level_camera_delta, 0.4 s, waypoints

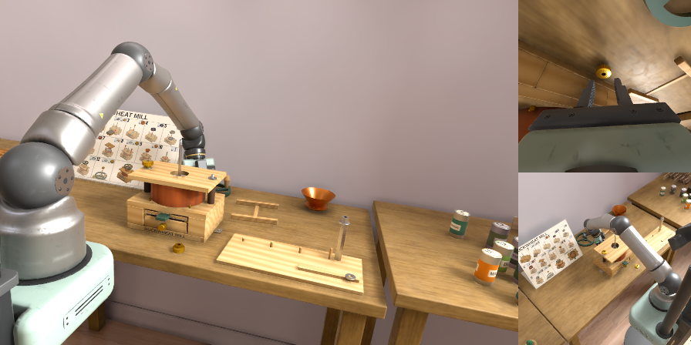R -146 449 1126, 24 90 -36, 84 0 55, 36. Base. Camera 499, 3 30 95, 99 -10 0

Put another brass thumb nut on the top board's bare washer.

R499530500499502500500
